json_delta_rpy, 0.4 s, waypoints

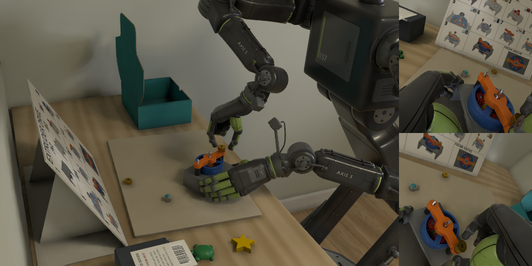R 396 0 915, 0 0 -100, 85 -53 0, 15, tips 15 26 125, 15 69 125, 6 43 74, -10 40 65, -22 39 59. L 423 49 848, 41 -74 -53, -88 -48 -1, 96, tips 16 17 121, 22 -111 121, 5 -110 125, -12 -103 123, -28 -104 103. Base. Camera 826 994 1529, -30 -83 -48, -95 32 5

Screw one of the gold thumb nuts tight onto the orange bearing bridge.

{"right": {"position": {"x": 0.7, "y": -2.2, "z": 3.6}, "rotation": {"roll": 0.2, "pitch": -0.2, "yaw": 49.1}, "thumb": {"thumb_x": -0.2, "thumb_y": 0.1, "thumb_z": 0.0}, "index": {"index_x": -0.1, "index_y": -0.6, "index_z": -0.1}, "middle": {"middle_x": -0.1, "middle_y": 0.2, "middle_z": -0.2}, "ring": {"ring_x": 0.0, "ring_y": 0.1, "ring_z": 0.8}, "little": {"little_x": 0.2, "little_y": 0.1, "little_z": 0.8}}, "left": {"position": {"x": 0.2, "y": 0.1, "z": -0.5}, "rotation": {"roll": -0.1, "pitch": 0.3, "yaw": 0.2}, "thumb": {"thumb_x": -0.5, "thumb_y": -13.0, "thumb_z": 3.0}, "index": {"index_x": -2.4, "index_y": 13.9, "index_z": 3.9}, "middle": {"middle_x": -0.7, "middle_y": 11.0, "middle_z": 1.2}, "ring": {"ring_x": 0.7, "ring_y": 0.5, "ring_z": 0.2}}}
